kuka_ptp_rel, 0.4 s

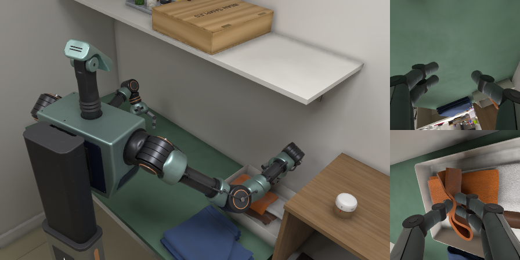R joints 29 44 67 65 -95 98, 559 -474 141, 22 40 -89, -29 -84 -45, 2, tips 0 -12 147, 12 8 148, -12 7 148. L joints 39 8 66 39 -111 143, 584 186 122, -11 -50 -86, 73 -62 27, 51, tips 0 34 145, 12 -33 147, -12 -34 147. Torso joints 724. Base. Camera -666 -780 1243, 71 39 -58, 51 -86 4

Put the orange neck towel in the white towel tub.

R: PTP_REL {A1 -0.80, A2 0.12, A3 5.94, A4 2.32, A5 -0.58, A6 6.05}
R: GRIP(0.0)
L: PTP_REL {A1 -0.02, A2 0.00, A3 0.05, A4 0.00, A5 -0.02, A6 0.02}
L: GRIP(51.1)
